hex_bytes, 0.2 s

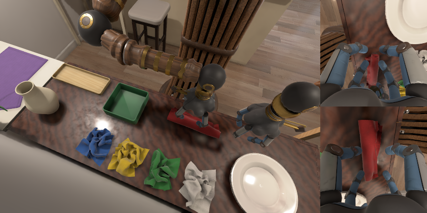R 168 642 310, 2 100 7, 92 -4 38, 93, tips 0 -56 179, 56 0 179, 0 56 178, -56 0 179. L 379 616 209, 0 100 0, 40 0 -92, 50, tips 0 35 178, 35 0 179, 0 -35 179, -35 0 178. Base. Camera 745, 2 88 47, 100 -2 0

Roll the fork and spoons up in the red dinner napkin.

7AA8117F778587A8087F78007E480081C80080180081C8017E4800801800800800800800800BEC800800800800800800800800800800800800800800800
